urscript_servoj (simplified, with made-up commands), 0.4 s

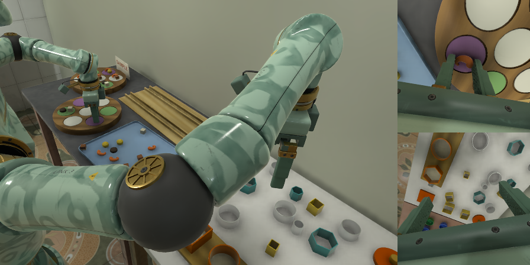R joints 155 62 -125 79 -120 134 -167, 497 -471 295, -1 0 -100, 77 64 0, 110. L joints 94 55 -87 122 117 -108 74, 447 230 45, 1 0 -100, 46 89 0, 29. Torso joints 216. Base. Camera 117 -653 634, 56 57 -59, 74 -67 5
right: servoj([2.7106, 1.0745, -2.1868, 1.3791, -2.0946, 2.3454, -2.9172])
right: rq_move(0)
left: servoj([1.6422, 0.9680, -1.5104, 2.1276, 2.0439, -1.8829, 1.2863])
left: rq_move(188)
set_torso([0.216])
set_base([0.000, 0.000, 0.0000])

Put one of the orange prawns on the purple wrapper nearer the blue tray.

left: servoj([1.6163, 1.0301, -1.4835, 2.1754, 2.0554, -1.8984, 1.0677])
left: rq_move(197)
